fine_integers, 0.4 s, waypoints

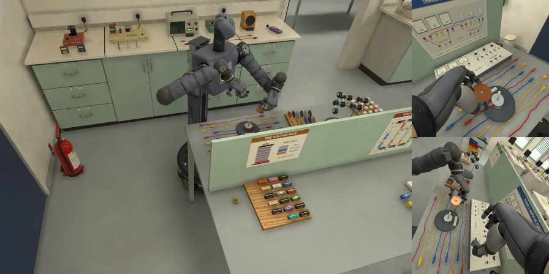R 359 -210 349, -6 9 -99, 84 54 0, 40, tips 15 9 116, 15 85 117, 7 43 74, -10 40 66, -22 39 60. L 426 -22 183, -38 -28 -88, -64 77 3, 29, tips 14 -16 124, 15 -76 125, 6 -44 65, -10 -42 57, -22 -41 52. Base. Camera 1008 -1283 1238, -45 56 -70, 76 65 3
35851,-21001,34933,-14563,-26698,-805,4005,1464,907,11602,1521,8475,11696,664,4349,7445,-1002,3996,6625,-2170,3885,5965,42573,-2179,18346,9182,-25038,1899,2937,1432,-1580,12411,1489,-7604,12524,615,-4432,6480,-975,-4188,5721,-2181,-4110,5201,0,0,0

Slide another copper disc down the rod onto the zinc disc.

35836,-20973,34940,-14565,-26702,-806,4012,1474,905,11597,1509,8551,11747,665,4349,7455,-1006,3994,6617,-2129,3933,5935,38539,-5437,15600,8580,-22393,3428,1389,1459,-2360,12319,1529,-6839,12445,616,-4434,6471,-987,-4132,5744,-2150,-4113,5194,-1,2,0
